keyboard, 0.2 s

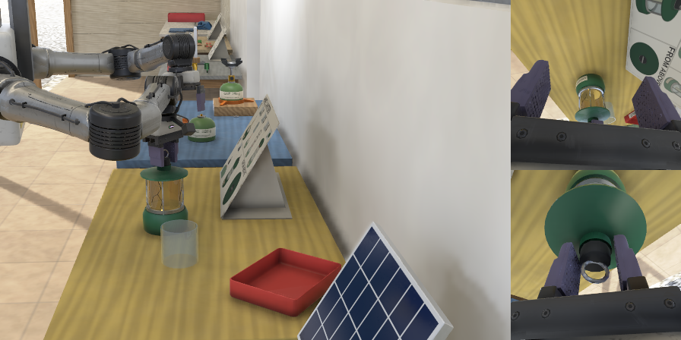R -224 457 1605, 0 100 0, -56 0 -83, 40. L -202 385 1894, 8 99 -14, 96 -11 -25, 94. Base. Camera 643, 0 29 96, 100 -1 0

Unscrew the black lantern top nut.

R> e24
